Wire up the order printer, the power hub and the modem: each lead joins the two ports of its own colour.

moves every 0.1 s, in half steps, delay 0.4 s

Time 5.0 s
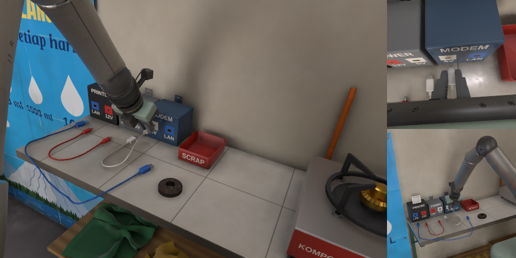C529 R475602432527582551589500454013e444491340

hold
R502500501
R503500504
R504500506
R505500509
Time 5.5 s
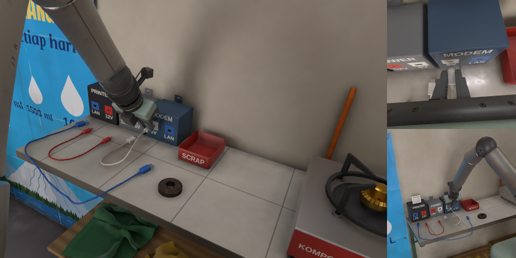C529 R475602435527582551588500453013e444492341

R507500510
R507500510
R504500511
R507500514
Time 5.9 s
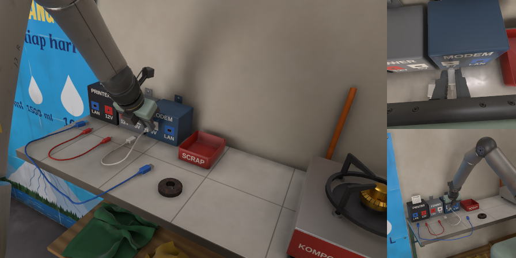C529 R475602436527582551588500453013e445492342

R509500518
R510500520
R511500523
R514500526
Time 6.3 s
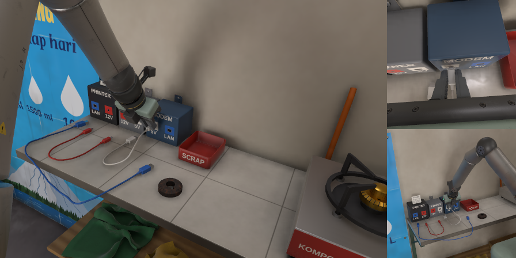C529 R476602437527582550588499453013e447493342

R514500526
R516500527
R518500533
R501504503500500500500
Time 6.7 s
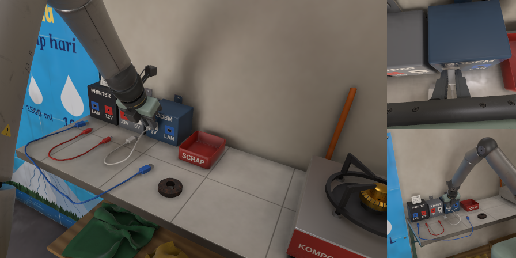C529 R476602438527583549588499453013e449493343

R501502503
hold
hold
hold
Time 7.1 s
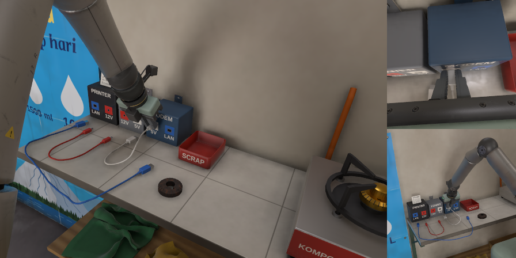C529 R476602438526584548588499453013e451494344

hold
R500502500
R499502497
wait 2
R499502497500500500519
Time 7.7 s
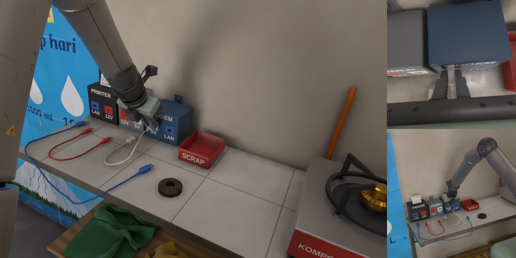C529 R476602438527584548588499453013e450493343

hold
hold
hold
hold
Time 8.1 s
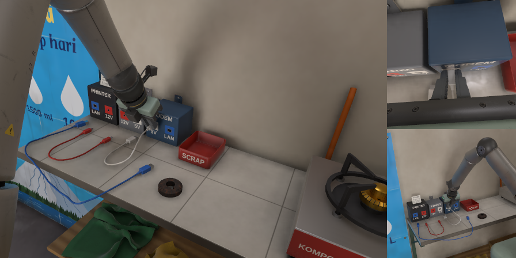C529 R476602438527583549588499453013e450493343

hold
R496484494
R494470484
R492468456500508500500
R493474430500514500500
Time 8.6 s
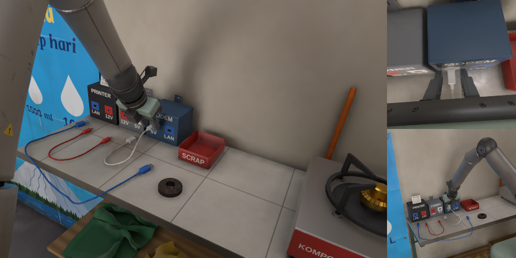C529 R476603438527583549588499453032e449493343

R496482410501518498500
R504494398501520498500
R503500395502520501500
R504504398502520501500
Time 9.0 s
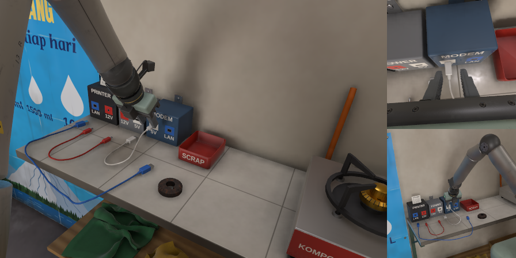C529 R475597431529583548586499449032e448489338

R503518418501518498500
R501530441499514497500
R501522470
R502506490500502500500
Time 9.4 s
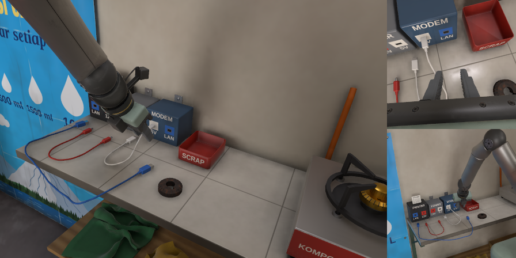C529 R475595408535582544578500437032e436482325

hold
hold
hold
hold
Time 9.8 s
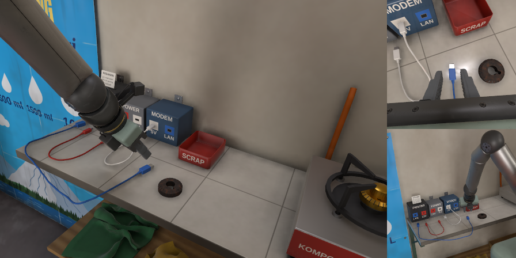C529 R475600397539582541573500431032e425482322

R504520506
R508542511
R507552510
R504552506
R501540503
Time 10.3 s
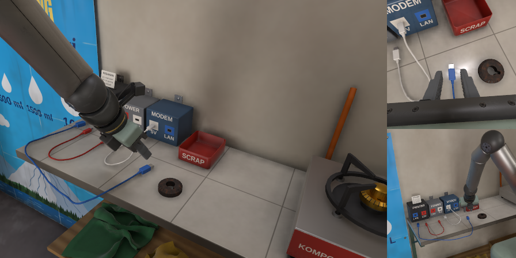C529 R475600398539582541573500431032e425482322

R500526500e461536522
R501512498e473522510
Re492506503
hold
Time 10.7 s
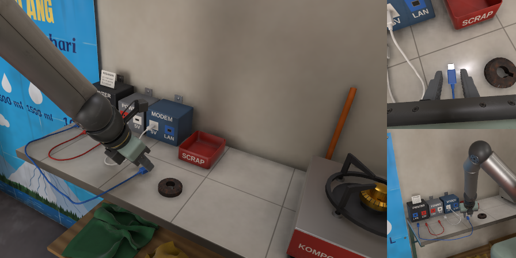C529 R477612400539582541573500431032e416492332

R500500500500502500468
hold
hold
hold
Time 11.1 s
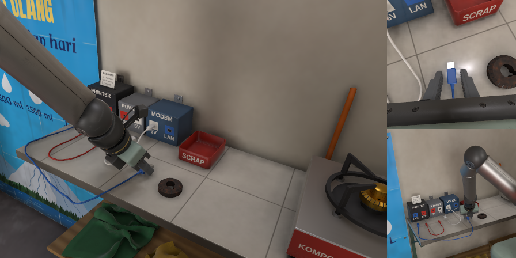C529 R477614399539582541573500431032e411497335

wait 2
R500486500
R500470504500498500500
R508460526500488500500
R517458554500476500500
